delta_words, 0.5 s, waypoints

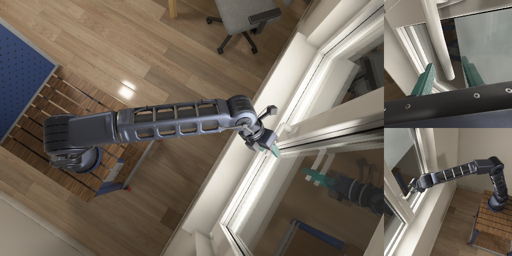R 266 871 60, 57 71 -42, 60 -70 -37, 50. Camera 2287, 1 99 15, 100 -1 0

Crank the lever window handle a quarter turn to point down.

R right 2 down 3 near 1 tipaway 0 close 40
